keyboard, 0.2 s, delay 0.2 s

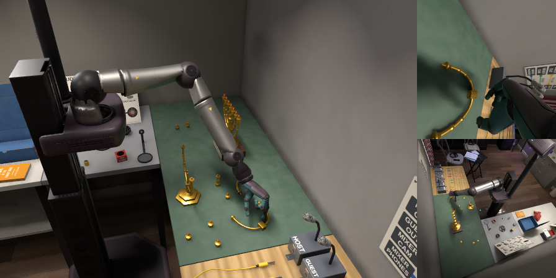R 185 950 843, -13 85 -51, 99 7 -14, 27, tips 15 18 125, 15 76 125, 7 44 74, -10 40 66, -21 39 59. Base. Camera 1024, 0 58 82, 100 0 0

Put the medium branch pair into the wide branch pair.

> d5 f1 i1 q1 l1
